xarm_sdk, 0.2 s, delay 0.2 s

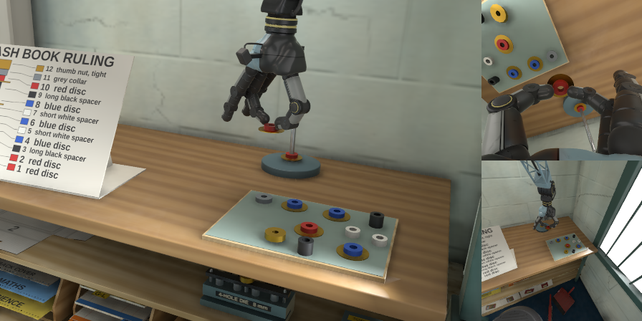R 672 -377 155, 1 4 -100, 15 99 4, 22, tips 0 -25 158, 30 101 174, 0 20 161, -30 107 171. Base. Camera -73 -927 385, 73 61 -32, 65 -76 5
arm.set_servo_cartesian([671.7, -377.1, 155.2, 177.8, 0.0, 171.6])
arm.set_gripper_position(121)
arm.move_thumb(0.0, -25.4, 158.1)
arm.move_index(30.3, 101.5, 173.8)
arm.move_middle(0.0, 19.5, 160.8)
arm.move_ring(-30.3, 106.8, 170.6)
base.move(0.0, 0.0, 0.0)

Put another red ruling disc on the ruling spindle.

arm.set_servo_cartesian([762.0, -347.1, 202.2, 177.8, 0.0, 172.1])
arm.set_gripper_position(40)
arm.move_thumb(0.0, -19.5, 155.2)
arm.move_index(30.3, 99.7, 174.7)
arm.move_middle(0.0, 10.9, 157.1)
arm.move_ring(-30.3, 99.9, 174.4)
